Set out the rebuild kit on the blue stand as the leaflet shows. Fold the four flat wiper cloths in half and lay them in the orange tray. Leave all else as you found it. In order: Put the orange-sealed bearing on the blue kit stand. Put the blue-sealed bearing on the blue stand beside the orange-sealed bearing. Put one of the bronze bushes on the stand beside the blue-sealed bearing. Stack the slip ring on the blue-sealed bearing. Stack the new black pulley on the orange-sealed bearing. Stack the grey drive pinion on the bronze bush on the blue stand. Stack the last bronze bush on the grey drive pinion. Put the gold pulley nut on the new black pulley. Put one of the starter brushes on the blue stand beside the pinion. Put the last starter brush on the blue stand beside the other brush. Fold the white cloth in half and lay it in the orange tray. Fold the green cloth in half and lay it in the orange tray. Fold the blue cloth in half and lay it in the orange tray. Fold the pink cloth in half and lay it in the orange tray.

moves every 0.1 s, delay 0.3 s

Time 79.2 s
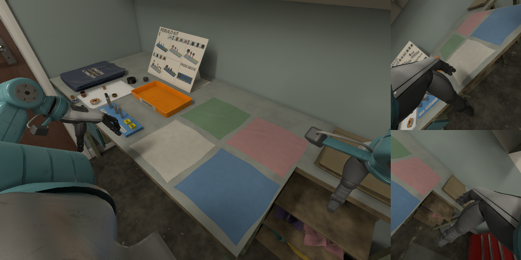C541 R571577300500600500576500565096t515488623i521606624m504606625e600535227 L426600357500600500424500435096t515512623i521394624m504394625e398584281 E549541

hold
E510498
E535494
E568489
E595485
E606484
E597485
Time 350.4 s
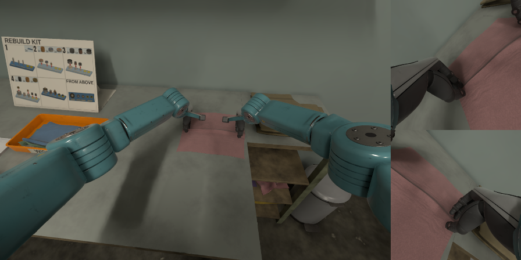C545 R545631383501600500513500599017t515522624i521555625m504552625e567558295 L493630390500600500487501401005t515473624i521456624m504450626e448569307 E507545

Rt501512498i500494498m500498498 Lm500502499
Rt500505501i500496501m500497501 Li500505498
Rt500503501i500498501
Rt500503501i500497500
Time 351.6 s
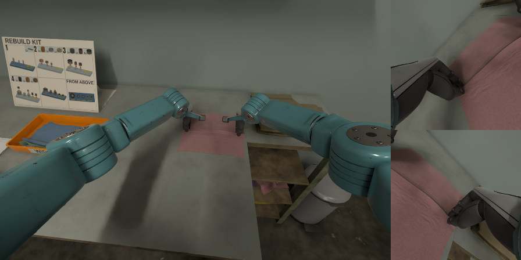C544 R545630383501600500512500599000t515533625i521548625m504547626e567558295 L493631390500600500487500401000t516468624i521454624m504453624e448569307 E507545

Ri499495498m500498499 Lm500501500
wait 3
R501500501 L500500501
R501497501 L500496500
R501491500 L500490500
R501483500 L500484500
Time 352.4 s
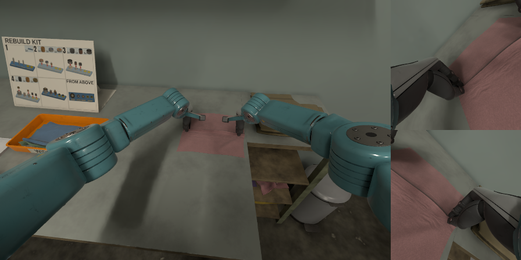C544 R545630383500600500513500599000t515533625i520546624m505545625e567558295 L493631390500600500487500401000t516467624i521454624m504455624e448569307 E507545

R500476499 L500477499e490490505
R500473499 L500473499
R500471499 L499471499
R500471499500500501500 L500471499
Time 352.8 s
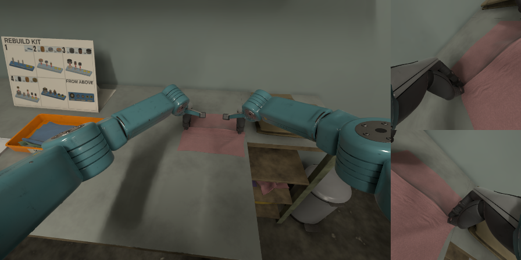C545 R545627383501600500513500599000t515534625i520546624m505545625e570556295 L493627389500600500487500401000t516466624i521454624m504455624e446568307 E507545

R500471499 L500471499
R500471499 L501471499500500501500
R500471499 L500471499
R500471499 L500471499
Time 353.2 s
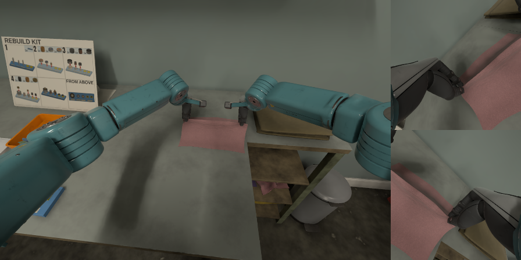C545 R545615382500600500513500599000t515534625i520546624m505545625e575548295 L493615389500600500487500401000t515466624i521454624m504455624e442563309 E507545

R500471498 L499471498
R499471496 L500471496
R499473491 L499474491e490488502
R499476485 L499477486
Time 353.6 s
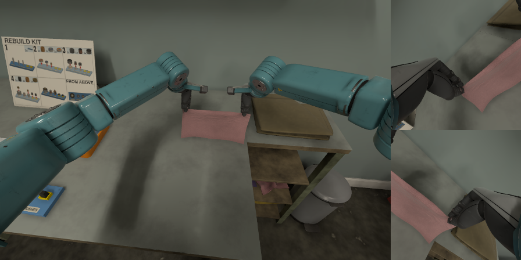C545 R545602382500600500513500599000t515534625i520546624m505545625e578541295 L493603388500600500488500401000t515466624i521454624m504455624e440559310 E507545

R498482479 L498482480
R498488475 L498488475
R498494472 L497494472
R498497471 L497497471
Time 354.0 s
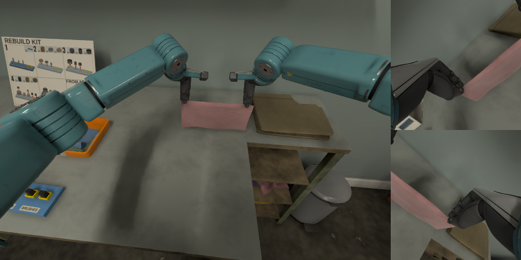C545 R544591378500600501513499599000t515534625i520546624m505545625e583534293 L492591385499600501487501401000t515466624i521454624m504455624e436554311 E507545

R497499471 L497498471
R497499472 L498499471
R497499471 L498499471e487502497
R497499471 L498500471e486501497
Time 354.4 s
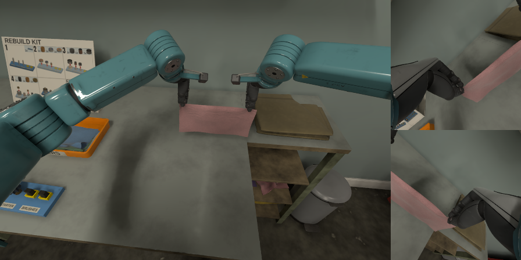C545 R543588367500600501513499599000t515534625i520546624m505545625e591530290 L491588374499600501487501401000t515466624i521454624m504455624e428556310 E507545

R497498471 L497499471
R497498472 L497499472
R497499474 L498499474
R498500477e507494494 L498499477
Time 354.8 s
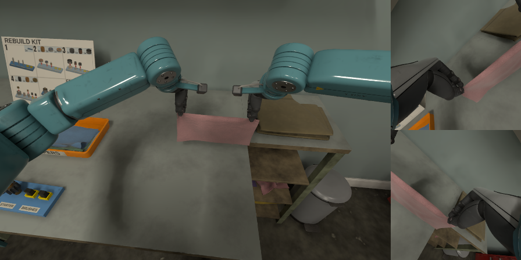C545 R542587356500600501513499599000t515534625i520546624m505545625e598528286 L490587363499600501488501401000t515466624i521454624m504455624e421557308 E507545

R498499482 L498499482
R499499486 L499500486
R499500490 L499500491
R499500494 L500500495
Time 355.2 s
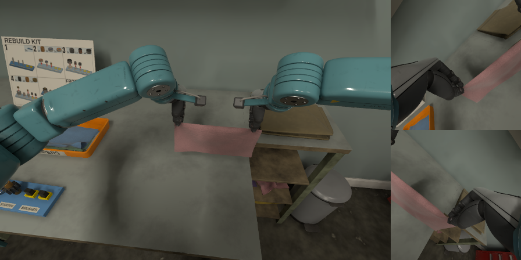C545 R541586343500600501513499599000t515534625i520546624m505545625e602526283 L489586350500600501487501401000t515466624i521454624m504455624e418559307 E507545

R500500497499500500500
L500500499
hold
hold
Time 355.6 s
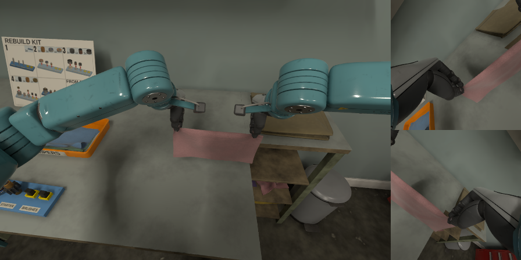C545 R540586339500600501513499599000t515534625i520546624m505545625e603525282 L488587346499600500487500401000t515466624i521454624m504455624e416559306 E507545

hold
hold
hold
hold
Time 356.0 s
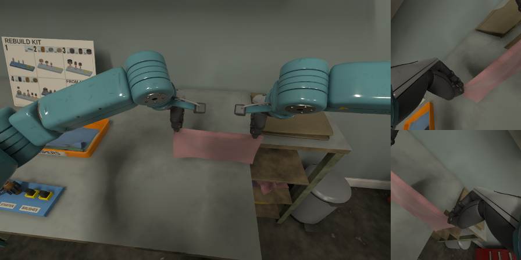C545 R540586339500600500513500599000t515534625i520546624m505545625e603525282 L489587345499600500487500401000t515466624i521454624m504455624e417559306 E507545

hold
hold
hold
hold
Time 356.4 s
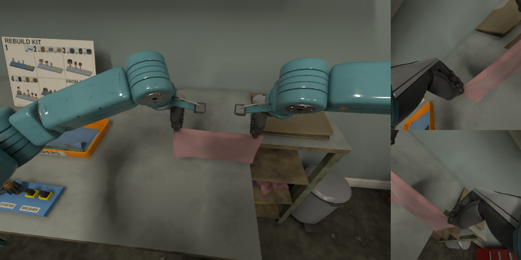C545 R540586339500600500513500599000t515534625i520546624m505545625e603525282 L489587345499600500487500401000t515466624i521454624m504455624e417559306 E507545

B500501500
B500504500
B500510500
B500518501
B500526501
B500533501
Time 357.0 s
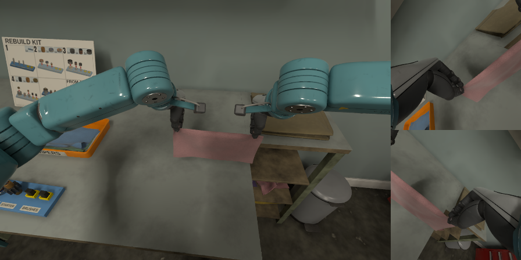C545 R540586339500600500513500599000t515534625i520546624m505545625e602525282 L488587345499600500487500401000t515466624i521454624m504455624e416559306 E507545

B500540501
R499500500 B500545501
B500551501
B500556501
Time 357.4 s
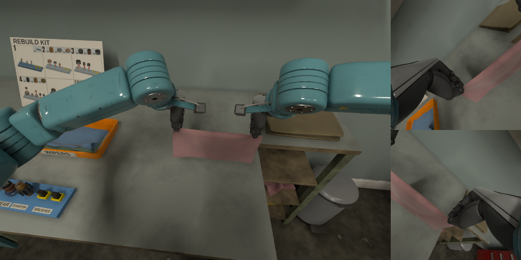C545 R540586339500600500513500599000t515534625i520546624m505545625e603525282 L488587345499600500487500401000t515466624i521454624m504455624e416559306 E507545

B500560502
B500563502
B499566502
B499568502
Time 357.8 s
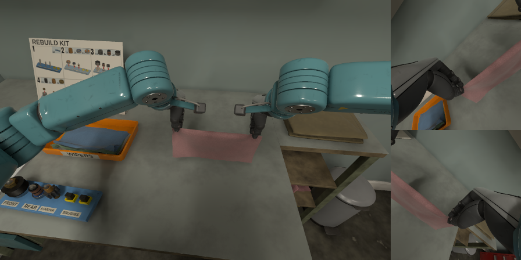C545 R540586339500600500513500599000t515534625i520546624m505545625e602525282 L488587345499600500487500401000t515466624i521454624m504455624e416559306 E507545

B500570502
B500571501
B500570501
B500568502
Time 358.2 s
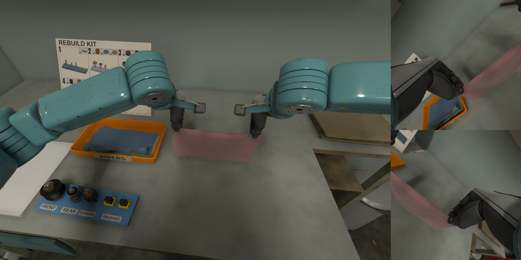C545 R540586339500600500513500599000t515534625i520546624m505545625e603525282 L488587345499600500487500401000t515466624i521454624m504455624e416559306 E507545

B500567502
B500564502
B500561502
B500557502
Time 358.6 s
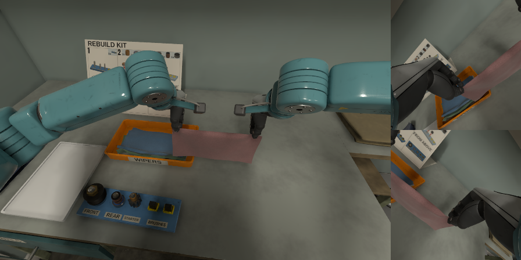C545 R540586339500600500513500599000t515534625i520546624m505545625e603525282 L489587345499600500487500401000t515466624i521454624m504455624e417559306 E507545

B500552501
B500546501
B500540501
B500534501
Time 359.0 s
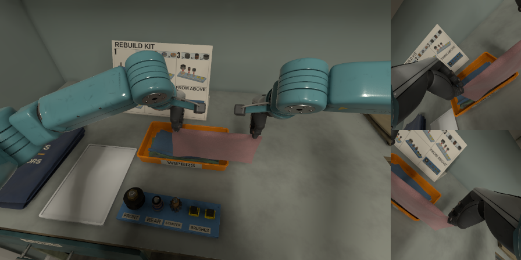C545 R540586339500600500513500599000t515534625i520546624m505545625e603525282 L489587345499600500487500401000t515466624i521454624m504455624e417559306 E507545

B500527501
B500520500
B500513500
hold
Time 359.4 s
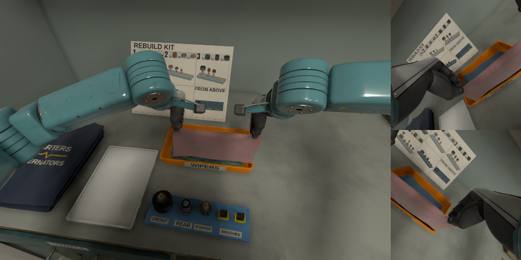C545 R540586339500600500513500599000t515534625i520546624m505545625e603525282 L489587345500600500487500401000t515466624i521454624m504455624e417559306 E507545

hold
hold
hold
hold
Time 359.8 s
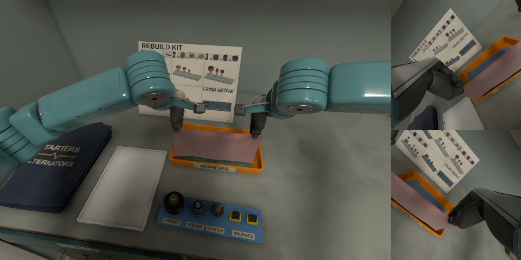C545 R540586339500600500513500599000t515534625i520546624m505545625e603525282 L489587345500600500487500401000t515466624i521454624m504455624e417559306 E507545

hold
hold
R501502501 L501501501
R501504502 L501503503500501500500
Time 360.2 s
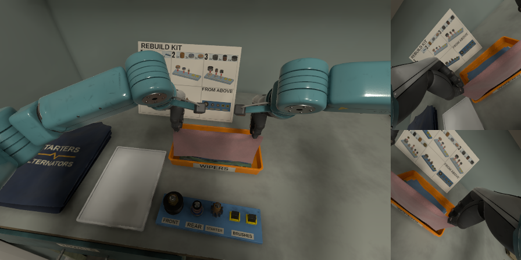C545 R540586339500600500513500599000t515534625i520546624m505545625e603525282 L489587345499600500487500401000t515466624i521454624m504455624e417559306 E507545

R502507504500501500500 L502507506
R503510506 L503510509500501500500
R504513510500501500500 L504513512500501500500
R504515514 L505515515
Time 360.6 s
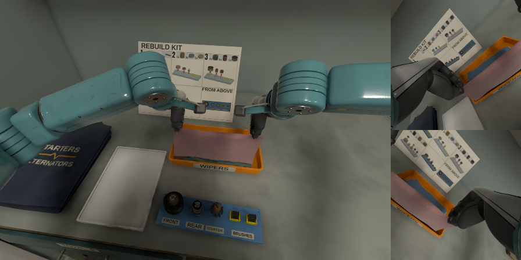C545 R541588339500600500513500599000t515534625i520546624m505545625e603526282 L489587346499600500487500401000t515466624i521454624m504455624e417560306 E507545

R504515516500501500500 L504516517500501499500
R503515517 L503515518
R503515518 L502515517
R502515518 L502515517
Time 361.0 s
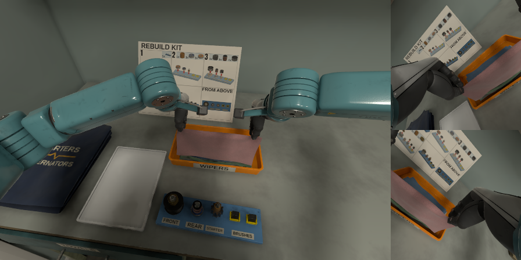C545 R542593344500600500514500599000t515534625i520546624m505545625e602529283 L491593352499600500486500401000t515466624i521454624m504455624e418562306 E507545

R502515517500500500500 L502515517499500500500
R503516517499500500500 L502516517498500501500
R502517516498500501500 L503517516498500501500
R503517516497500501500 L503517516498500500500
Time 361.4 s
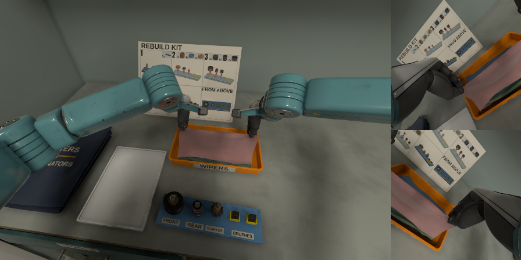C545 R543600351500600499515501599000t515534625i520546624m505545625e599533286 L492599359500600500485500401000t515466624i521454624m504455624e421564306 E507545

R502516516497500500500 L502516516498500500500
R502516517498500500500 L502516517498500500500
R502516517497500501500 L502516517497500500500
R503515518497500501500 L502516517496500500500
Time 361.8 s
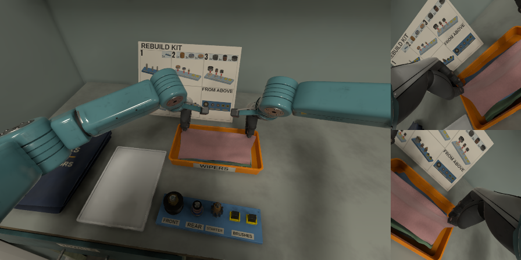C545 R544606357499600496515504599000t515534625i520546624m505545625e595537288 L493606365499600496485496401000t515466624i521454624m504455624e426565307 E507545

R503515518497500501500 L503514518496500501500
R502514518496500500500 L503513519496500501500
R502513517496500500500 L503512517497500500500
R502511515497500500500 L502511515497500500500
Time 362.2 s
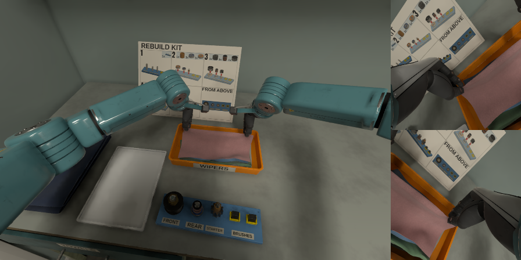C545 R545613366498600490515510598000t515534625i520546624m505545625e589542291 L494614373498599490485490402000t515466624i521454624m504455624e432566308 E507545

R502508512498500500500 L502509513
R502506510498500501500 L502506510498500501500
R501505507 L501504506
R500503504 L500503504
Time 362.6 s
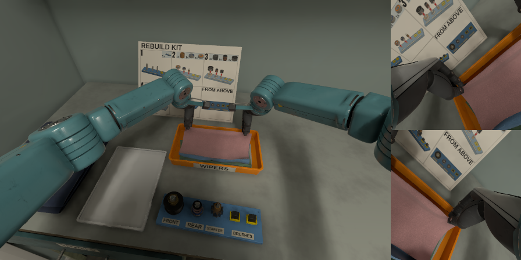C545 R547619372498599485515516598000t515534625i520546624m505545625e581547294 L495619380498599484485484402000t515466624i521454624m504455624e443564309 E507545

R500501502
hold
hold
hold
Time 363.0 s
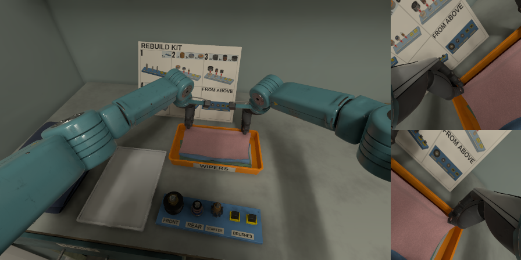C545 R547620374497598483514517597000t515534625i520546624m505545625e576550295 L495620382497598483485482403000t515466624i521454624m504455624e449562309 E507545

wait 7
Rt501507498i501500500m500504500 Lt501495499i499500500m500496501
Rt500500499i501514503m499514501 Lt500502500i500487503m500486502
Rt500494500i500518502m500518502 Lt500506500i500482501m500484501
Rt500492500i500518501m500514500 Lt500507501i500482501m500486500
Ri500513500m500509500 Li500487500m500491500
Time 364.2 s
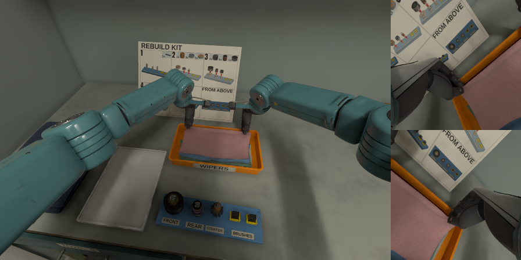C545 R547620375497599483514517597000t515534625i521546624m504546625e576550295 L495620382497599483485483403000t515466624i521453624m504454624e449563309 E507545

Ri500505499 Li500495499
hold
hold
hold
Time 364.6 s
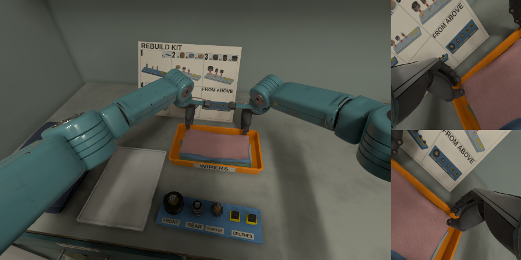C545 R547620375497599483514517597021t515529624i521565626m504563625e576550295 L495620382497599483485483403020t515471624i521434626m504437625e449563309 E507545

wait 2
R500497499t500495500i500505500m500505500 L500497500t500505500i500495500m500495500
R500493499501500499500t500489500i500511500m500511500 L500492499501500499500t500510500i500490500m500489500
R500486497503500499500t500484500i500516500m500516500 L500485497503499499500t500515500i500485500m500485500
R500480494504500499500t500482500i500517500m500517500 L498480495504499499500t500518500i500483500m500483500e477497502
R504473488505500499500t500482500i500517500m500517500 L494475489505500499500t500518500i500482500m500483500
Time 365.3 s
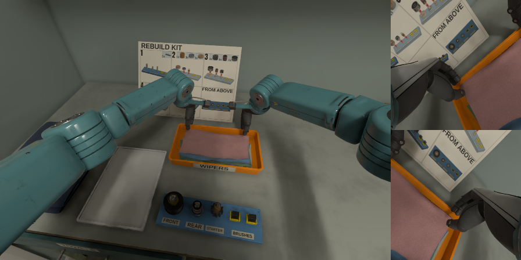C545 R547620374497599483514517597025t515527624i521567626m504567626e576550295 L495620382497599483485483403024t515473625i521433625m504433625e449562309 E507545

R506470481505500499500t500482500i500517500m500517500 L490471484506500499500t500518500i500482500m500482500
R508470476505500500500t500483500i500514500m500518500 L487471479505500499500t500518499i500483499m500482500
R509473473505500500500t500486498i500510499m500514499 L485473476504500499500t501514498i500488499m500486500
R510476471504500499500i500507498 L484476475504500499500i500493499
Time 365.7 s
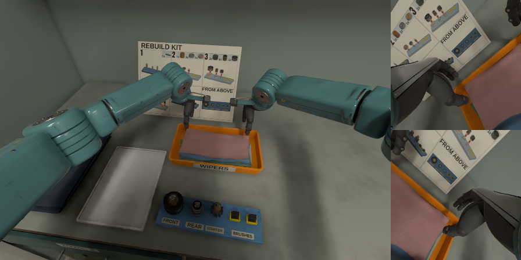C545 R547612372499599489515511598065t515507624i521587626m504587626e584543293 L494612380498599489486489402064t515492625i521413626m504414625e439562309 E507545

R511477470504500499500t500497499 L482477475504500500500
R513481469504500499500m500501500 L480481474504500500500
R515485468504500499500e529489477 L478485473504500499500
R517489467505500499500e527490476 L476489472505500499500
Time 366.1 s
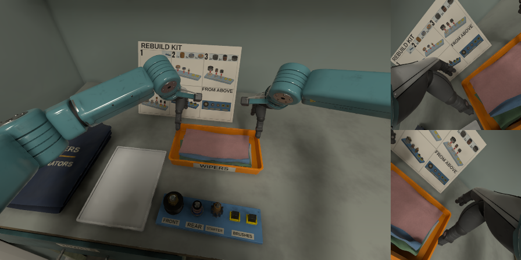C545 R551600361500600497515503599096t515489623i521601626m504605625e598535287 L488600371500600497486497401096t515511623i521395624m504395626e424561308 E507545

R517490466505500500500 L475490472505500499500
R518492466504500500500 L475492471504500500500e466496482
R517492467504500499500 L475492472504500500500
R516493469504500499500 L477493475504500500500
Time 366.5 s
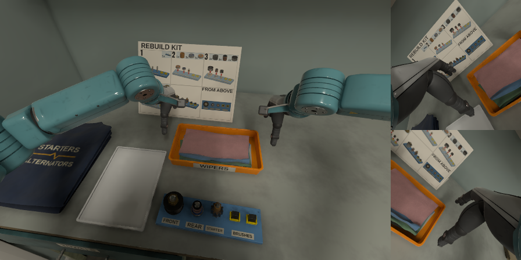C545 R557593348501600505515495599096t515488623i521601626m504606625e610530277 L479593360501600505486505401096t516512623i521395625m504394626e409561303 E507545

R514494473504500499500 L480494478504500499500
R512495479503500499500 L484495482503500499500
R508496483502500499500 L487497486502500500500
R505498489 L491498492
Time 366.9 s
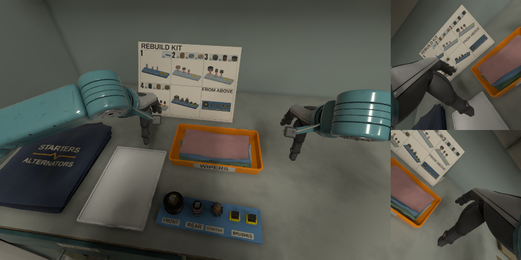C545 R564590334502599513514487598096t515488623i521601626m504606625e621530265 L469590349502599513486513402096t516512623i521395625m504394626e396560295 E507545

R504499494501500500500 L495499495501500500500
R502499497 L498499498
hold
R500500500 L500500500
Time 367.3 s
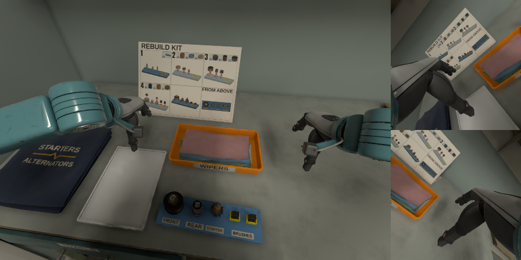C545 R568588327503599516514483598096t515488623i521601626m504606625e625531258 L463588343503599517486517402096t516512623i521395625m504394626e389559289 E507545

hold
hold
hold
hold
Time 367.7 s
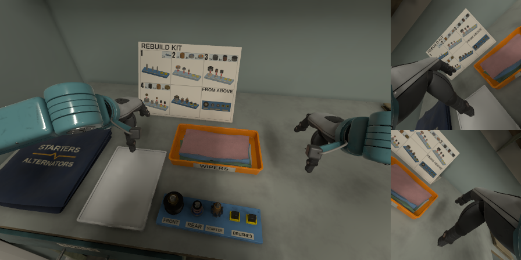C545 R569588326503598517514483597096t515488623i521601626m504606625e626531256 L462588342503598517486517403096t516512623i521395625m504394626e388559289 E507545

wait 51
Ri500504499
hold
hold
hold
hold
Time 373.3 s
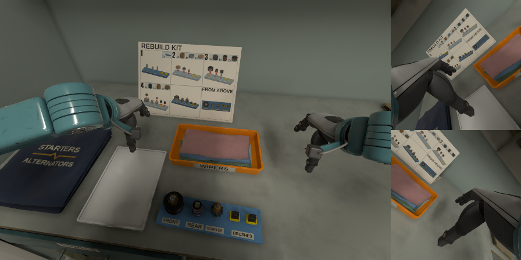C545 R569588326503599517514483597096t515488623i521603625m504606625e626531256 L463588342503598517486517403096t516512623i521395625m504394626e388559289 E507545

hold
hold
hold
hold
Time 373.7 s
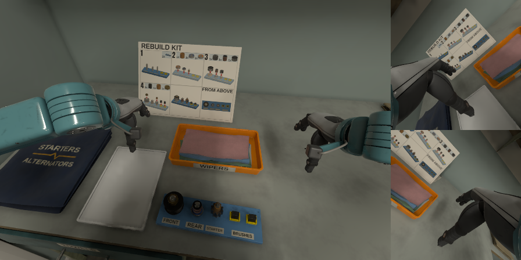C545 R569588326503599517514483597096t515488623i521606624m504606625e626531256 L463588342503598517486517403096t516512623i521395625m504394626e388559289 E507545

hold
hold
hold
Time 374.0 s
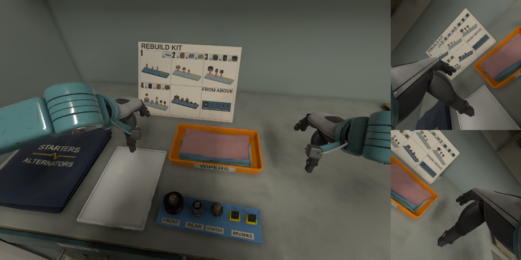C545 R569588326503599517514483597096t515488623i521606624m504606625e626531256 L463588342503598517486517403096t516512623i521395625m504394626e388559289 E507545

hold
hold
hold
hold
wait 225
done
